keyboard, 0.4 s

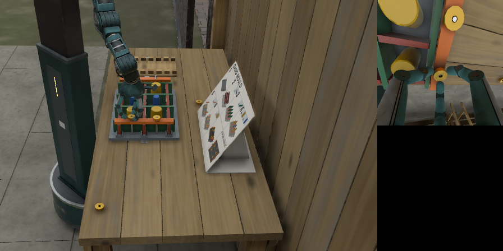R -189 945 1386, -5 98 -20, -25 -21 -95, 32, tips 0 -25 151, 21 12 152, -21 12 151. Base. Camera 1054, 3 58 82, 100 -5 0

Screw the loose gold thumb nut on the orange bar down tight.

> q49 z6 thumb 0 -2 1 index 2 2 1 middle -1 1 1
